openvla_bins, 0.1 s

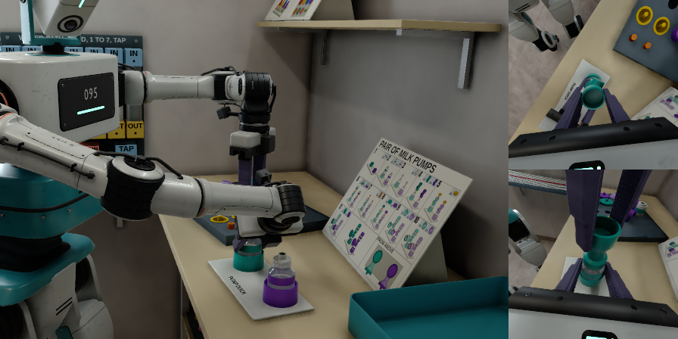R -9 167 1227, -27 41 87, 95 -4 31, 53. L -7 76 1210, -4 97 24, 46 -19 87, 50. Base. Camera 529, 3 -97 -25

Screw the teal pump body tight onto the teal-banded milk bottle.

128 128 128 128 127 128 86 128 128 128 128 128 128 81 128 128 128
